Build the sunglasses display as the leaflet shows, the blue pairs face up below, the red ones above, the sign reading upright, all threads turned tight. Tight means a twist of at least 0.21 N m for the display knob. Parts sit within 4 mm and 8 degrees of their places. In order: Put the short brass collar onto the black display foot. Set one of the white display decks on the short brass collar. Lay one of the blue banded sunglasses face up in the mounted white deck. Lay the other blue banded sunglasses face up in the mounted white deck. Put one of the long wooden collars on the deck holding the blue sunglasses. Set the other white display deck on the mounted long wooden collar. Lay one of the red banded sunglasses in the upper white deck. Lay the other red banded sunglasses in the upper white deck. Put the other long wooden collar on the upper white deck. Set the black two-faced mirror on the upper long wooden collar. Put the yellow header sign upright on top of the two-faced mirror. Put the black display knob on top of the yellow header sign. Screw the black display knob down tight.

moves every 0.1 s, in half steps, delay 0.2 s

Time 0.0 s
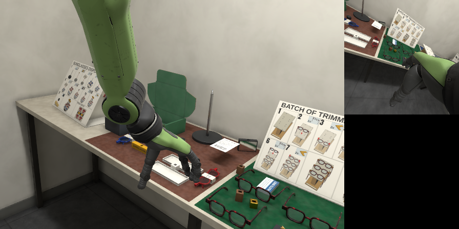C520 R503589385500600500589500546096t515488623i521606624m504606625r487607622e465475344

hold
Rm500498500
Ri498500500m500481499r500489501
Ri496500500m500456485r500458494
Ri495500500m502445462r502437467
Rm502459456r503450448
Ri498500500m502483469
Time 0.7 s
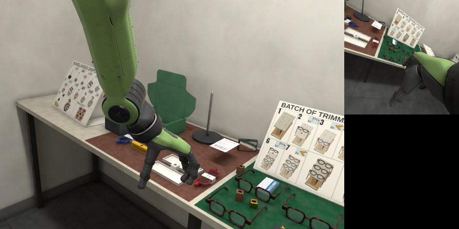C520 R503589385500600500589500546086t515488623i518605624m504572617r487577620e465475344

Rr501496479
Rm500499494r500499493
Rm500500496r500500495
Rm500500497 E490501
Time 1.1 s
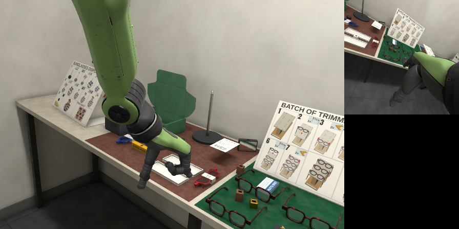C520 R503589385500600500589500546072t515488623i516605624m506544578r490539570e465475344

Rr500501498 E464504
E432507
E408510
E402510
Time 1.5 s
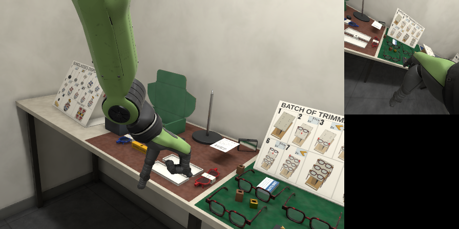C520 R503589385500600500589500546072t515488623i515605624m506544575r490540566e465475344

E417509
E448505
hold
hold
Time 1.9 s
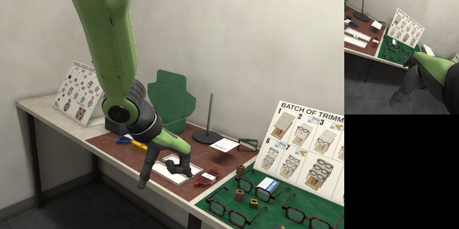C520 R503589385500600500589500546072t515488623i515605624m506544575r490540566e465475344

hold
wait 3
E502500
E517500
E544499
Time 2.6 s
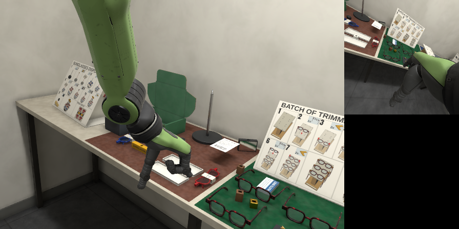C520 R503589385500600500589500546072t515488623i515605624m506544575r490540566e465475344

E576497
E607495
E631494
E646494
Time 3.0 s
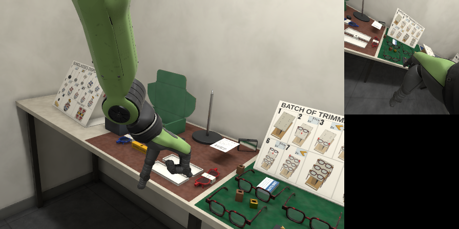C520 R503589385500600500589500546072t515488623i515605624m506544575r490540566e465475344

E649494
E642494
E625495
E598496
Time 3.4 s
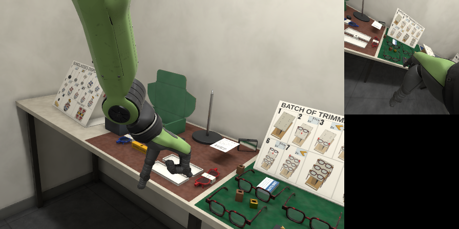C520 R503589385500600500589500546072t515488623i515605624m506544575r490540566e465475344

E564498
hold
hold
hold
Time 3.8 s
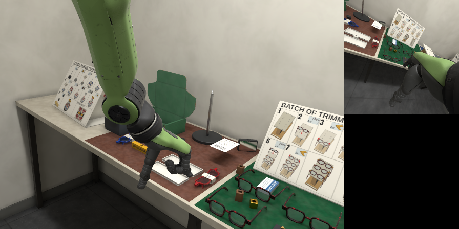C520 R503589385500600500589500546072t515488623i515605624m506544575r490540566e465475344

hold
hold
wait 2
B502500504
B507500513
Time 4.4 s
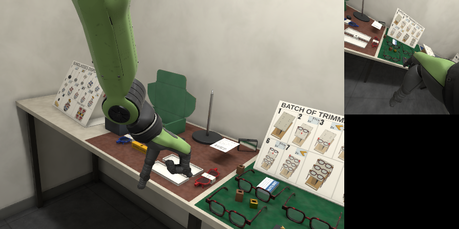C520 R503589385500600500589500546072t515488623i515605624m506544575r490540566e465475344

B514500526
R504502505 B520501539
B526501551
R502502508 B531502559
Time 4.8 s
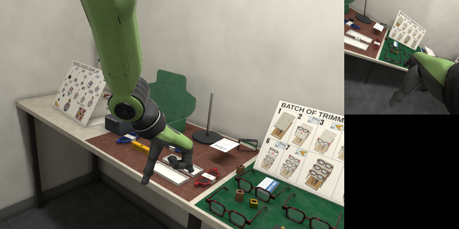C520 R505588391500600500587500549072t515488623i515605624m506544575r490540566e470475350

B535502566
B538502570
B539503573
R500500502 B539503575
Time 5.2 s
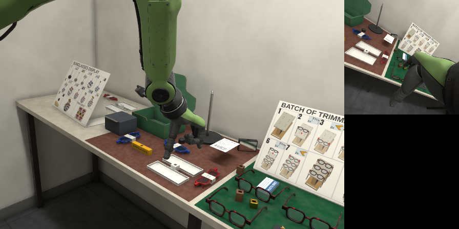C520 R515588426500600500577500564072t515488623i515605624m506544575r490540566e487475378

B538503573
B537502567
B534502562
B529502554
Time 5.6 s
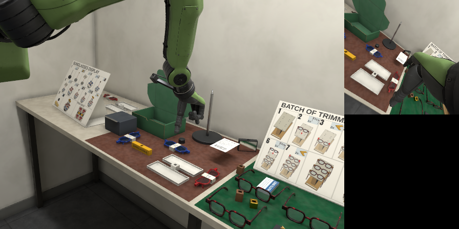C520 R519589472500600500561500580072t515488623i515605624m506544575r490540566e502475419

B523501545
B517501532
B511501520
R500496494 B505501508
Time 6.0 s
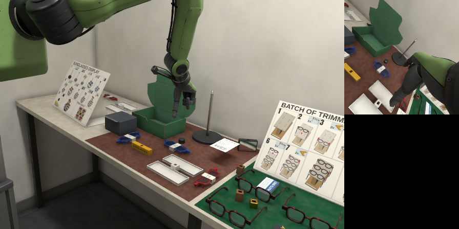C520 R515589506500600500546501589072t515488623i515606624m506544575r490540566e508475451

R502498494 B510501494
B524500483
B538500471
R506506510 B544499468
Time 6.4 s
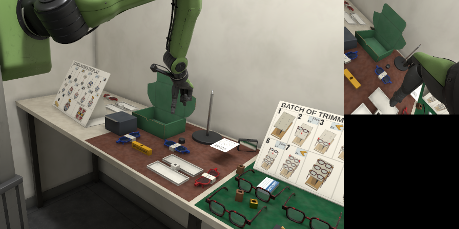C520 R514588513500600500543500590072t515488623i515606624m506544575r490540566e509475458

B539499471
B525500480
R494494491
hold
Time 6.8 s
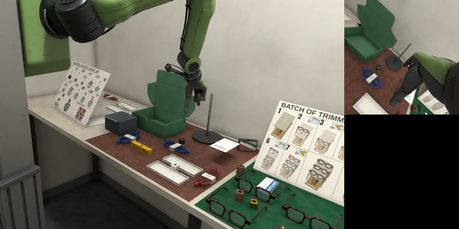C520 R529589519500600500550501586072t515488623i515606624m506544575r490540566e519475463

hold
hold
hold
hold
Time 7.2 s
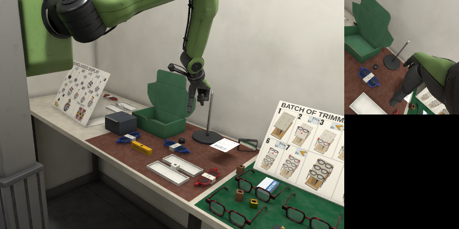C520 R530588516500600500552500585072t515488623i515606624m506544575r490540566e520475462

hold
hold
hold
hold
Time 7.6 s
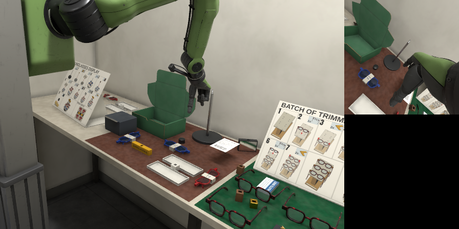C520 R531589517500600500552500586072t515488623i515606624m506544575r490540566e520475463

R528486505507508495500t500506502i500494502
R556470504516518491500t500512501i500489501
R578456498525526488500i500488501
R591448494527532487500t500511500i500489500
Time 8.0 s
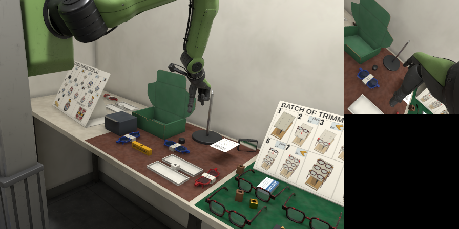C520 R535586518502600504555495583067t515491624i515602625m506544575r490540566e521475459

R596444487529534485500t500511500i500488500
R597444479529536485500t500512500i500488500
R595444469529538485500t500512500i500489500
R593446460529538485500t500510500i500495500
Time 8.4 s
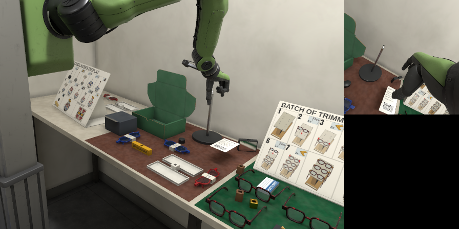C520 R553577518513597520570476568047t515504625i516588626m506544575r490540566e523477448

R589448449529540485500t500503500i500495500
R586452441529540487500t500502500
R581458434528542489500t500498500i500499500
R577466425528544489500t500506499i500494499m500500499r500500499
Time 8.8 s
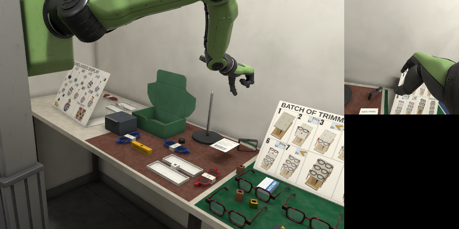C520 R574564510532588535582456537029t515516625i516578626m506544575r490540566e524483432

R571472415528544491500t500502500i500499500r500500501
R563480410528546491500t500505499i500495499r500500499
R554492404528546493500t500499500i500502500m500500501r500500501
R546500403527546495500
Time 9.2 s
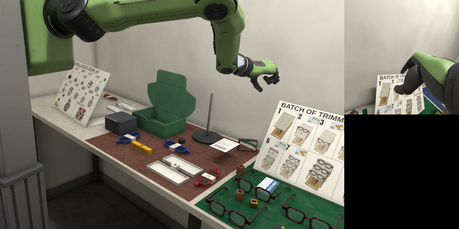C520 R594556491552575540583445494025t515519624i516574625m506544574r490540566e523496415

R537512401527548497500i499503501
R529524400527548499500
R518538402524548500500
R507548406524548502500
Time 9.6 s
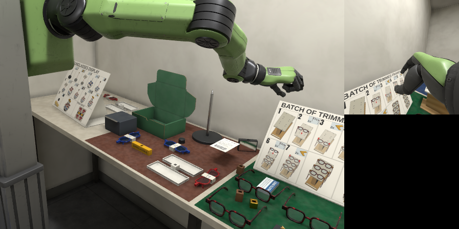C520 R604557469568566533572449454026t515518624i515576626m506544575r490540567e520512405

R494560413523548506500
R482572419523548508500
R472582430523548510500
R462590442520546514500
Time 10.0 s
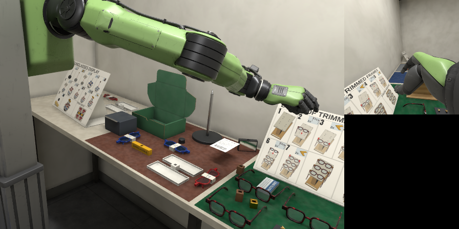C520 R606567450575563521554460426027t515518624i515576626m506544575r490540567e516526402

R453594459517544515500
R446594474517542517500
R439594487515538517500
R433592498515536519500
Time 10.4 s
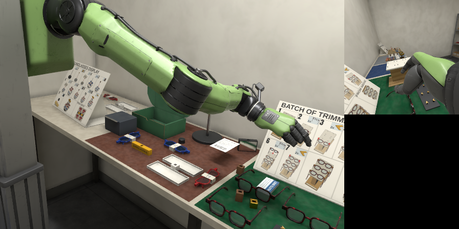C520 R598587437573569505527478406027t515518624i515576626m506544575r490540567e510545404

R429588511512534521500
R427584523510530522500
R425578531510526522500
R428568538508524522500
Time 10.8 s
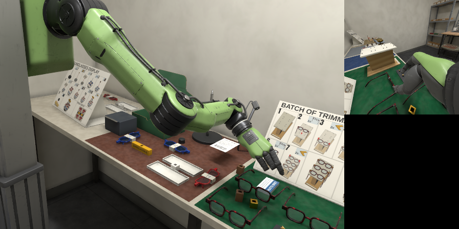C520 R584608436562579494502491400027t515518624i515576626m506544575r490540567e504560412

R436554537507520520500
R449542533505514515500
R472522519502506509500
R491506506
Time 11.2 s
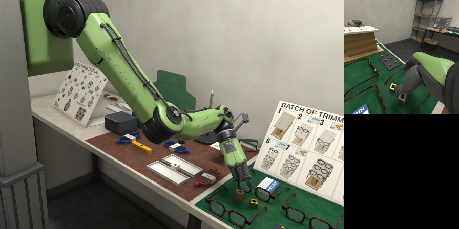C520 R567623443547588489485496401027t515518624i515576626m506544575r490540567e498571422

hold
hold
R520514493500500502500
R537526485502500502500
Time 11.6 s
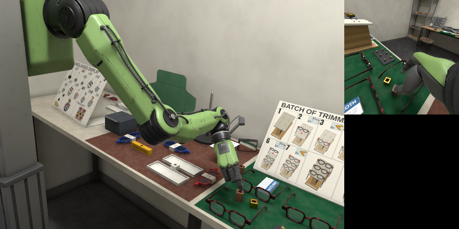C520 R563626445543590489482496402027t515518624i515576626m506544575r490540567e496573425

R544538482503500505500
R542546481505500507500
R533546486504500509500
R522540492505498507500
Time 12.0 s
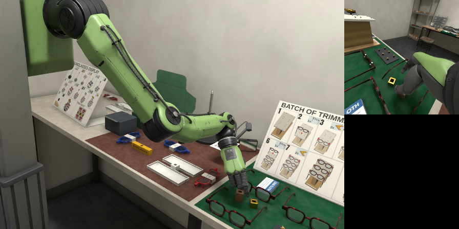C520 R571633442540591491482498402027t515518624i515576626m506544575r490540567e500572431

R513530496505498505500
R507518497
R502508498502500502500
hold
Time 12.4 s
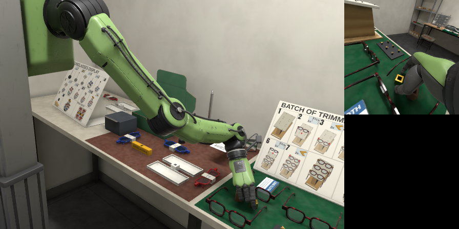C520 R575641440536593494483500401027t515518624i515576626m506544575r490540567e501571436

hold
hold
Rt500505500i500493499
hold
Rt500505500i500494500
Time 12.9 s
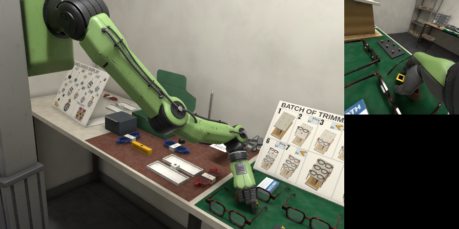C520 R575642440535594494483500401026t515518624i515576626m506544575r490540567e502570437

Rt500504500i500496500
Rt500503500i500496500
Rt500503500i500495500
Rt500504500i500495500
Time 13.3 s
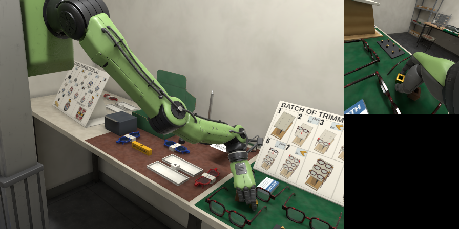C520 R575642440535594494483500401017t515524624i515568625m506544575r490540567e502570437

Ri500495500
Rt499504500i500494500
Rt500503499i501495499m500500499r500500499
Rt501511497i502489496m500500497r500500497
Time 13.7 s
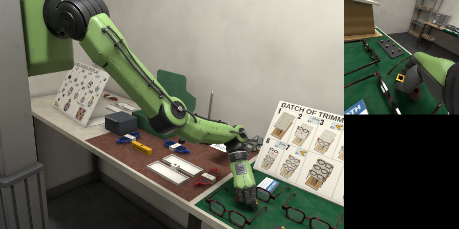C520 R575642440535594494483500401012t515527624i515564626m506544575r490540567e502570437

Rt502519494i503483493
Rt502520494i503482493m500500497r500500497
Rt502520494m500500497r500500497
Rm500500497r500500497
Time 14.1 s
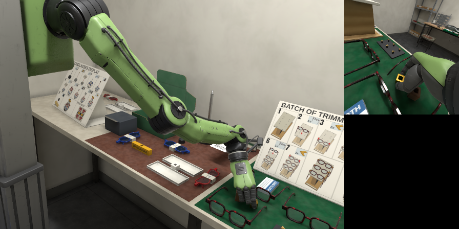C520 R575642440535594494483500401010t515528624i516562625m506544572r490540564e502570437

Rm500500497r500500497
Rm500500497r500500497
R500482502498500500500
R496454501492500499500m500500497r500501497
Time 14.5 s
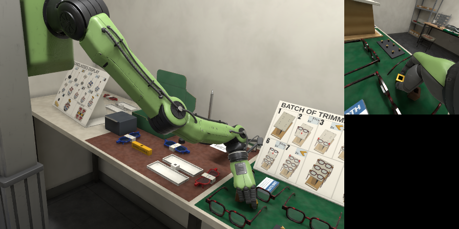C520 R575642440535594494483500401009t515528624i516562625m506544568r490540560e502571437

R498426489487496494500
R505408470482490489500m500500497
R521410453481480482500t503520494r500501499
R544428439484468479500
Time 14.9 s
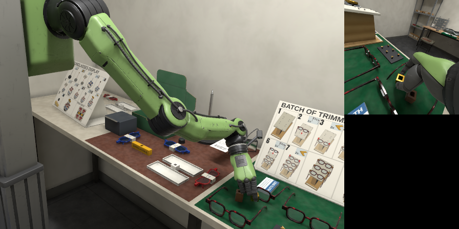C520 R575633439537592490484495401009t515528624i516562625m506544565r490541557e502570432

R560446438486458479500m500501499r500502499
R569460448487452481500
R570472460490448486500
R567478468492448488500
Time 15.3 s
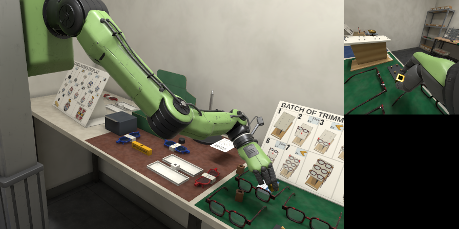C520 R587615426555583490509482402010t516529624i516562625m506545563r490543556e504559409

R559482476493448493500
R554484485494448497500
R545486490496448501500
R535488496495448503500
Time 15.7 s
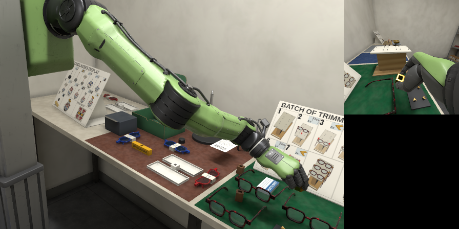C520 R600611421561579506541476412010t516529624i516562625m506545563r490543556e505549401

R526488501495448507500
R518488503494448509500
R507488505496450511500
R499488508495450515500
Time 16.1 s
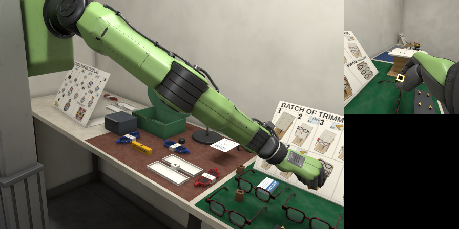C520 R608608421550582528576474440010t516529624i516562625m506545563r490543556e509535395

R490488510495450517500
R481488513494450519500
R471490513494452521500
R463490515494454523500
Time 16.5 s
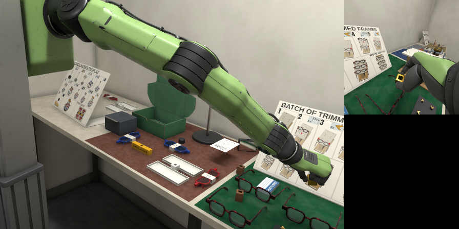C520 R607606423530587539594482470010t516529624i516562625m506545563r490543556e512527396

R460494517494458523500
R460500517492464519500
R471502513494476513500
R487500506
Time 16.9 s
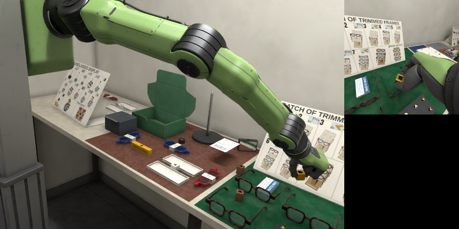C520 R598605426498592539600499508010t516529624i516562625m506545563r490543556e516519399

hold
R498498500
hold
R498494502
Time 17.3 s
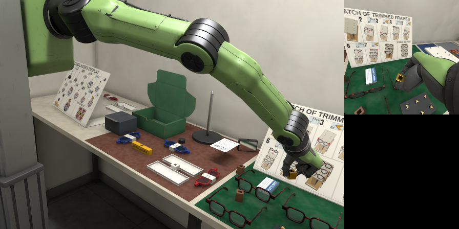C520 R595606427491593536599504515010t516529624i516562625m506545563r490543556e517518400

R498486502e500484500
R498472500t504520494e500472500
R498460500e500462500
R498448500e502454502
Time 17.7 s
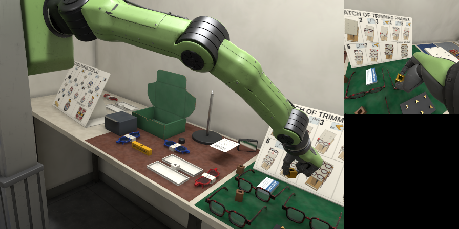C520 R595604427491593536599503515010t516529624i516562625m506545563r490543556e517516400

R498440502e503450505
R498444502e503452505
R496452499e502456502
R496454499e500456500
